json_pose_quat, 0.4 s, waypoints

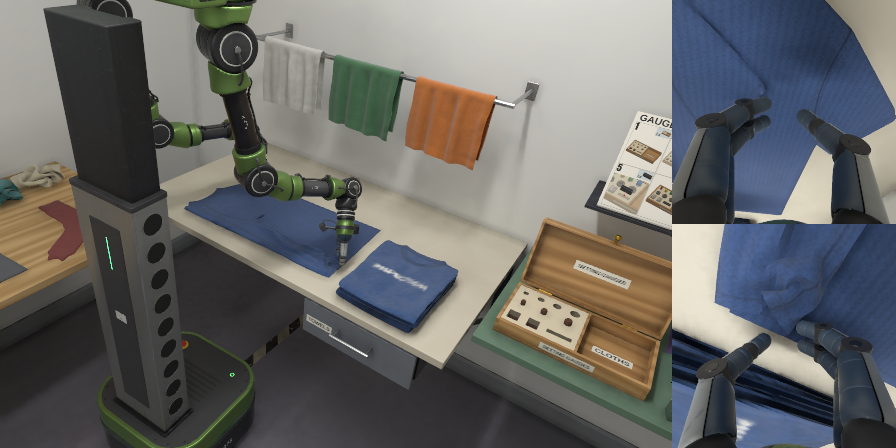R 380 -439 834, 0 0 -100, 84 54 0, 28, tips 0 -23 146, 12 22 147, -12 22 147. L 563 77 903, -1 0 -100, 99 12 -1, 28, tips 0 23 146, 12 -22 146, -12 -22 147. Base. Camera -868 -1091 1854, 74 41 -53, 53 -85 8
{"right": {"position": [0.380, -0.439, 0.834], "rotation": [0.001, -0.478, -0.879, 0.000], "gripper": 0.028, "thumb": [0.000, -0.023, 0.146], "index": [0.012, 0.022, 0.147], "middle": [-0.012, 0.022, 0.147]}, "left": {"position": [0.563, 0.077, 0.903], "rotation": [0.002, -0.664, -0.748, 0.003], "gripper": 0.028, "thumb": [0.000, 0.023, 0.146], "index": [0.012, -0.022, 0.146], "middle": [-0.012, -0.022, 0.147]}, "base": [0.000, 0.000, 0.000]}

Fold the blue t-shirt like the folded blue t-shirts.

{"right": {"position": [0.384, -0.441, 0.861], "rotation": [-0.013, -0.487, -0.873, -0.001], "middle": [-0.012, 0.022, 0.146]}, "left": {"position": [0.564, 0.077, 0.903], "rotation": [0.002, -0.665, -0.747, 0.003], "gripper": 0.027, "thumb": [0.000, 0.023, 0.145], "middle": [-0.012, -0.023, 0.147]}}
